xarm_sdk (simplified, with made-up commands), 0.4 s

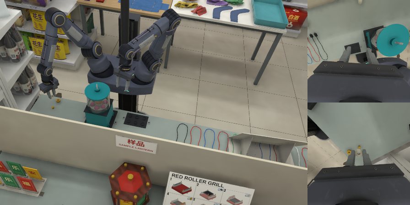R 329 -403 157, 0 -1 -100, 86 -51 1, 22. L 362 78 383, 19 -7 -98, -34 -94 0, 48. Base. Camera 1426 352 1457, -68 -5 -74, -16 98 8
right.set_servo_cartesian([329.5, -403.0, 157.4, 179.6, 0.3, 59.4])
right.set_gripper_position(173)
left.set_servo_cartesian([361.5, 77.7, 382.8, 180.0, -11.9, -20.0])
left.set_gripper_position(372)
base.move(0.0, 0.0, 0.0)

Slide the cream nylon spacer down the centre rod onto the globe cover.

right.set_servo_cartesian([331.0, -326.2, 220.6, 179.8, 0.2, 70.0])
right.set_gripper_position(0)
left.set_servo_cartesian([361.5, 78.0, 382.8, 179.9, -11.9, -20.0])
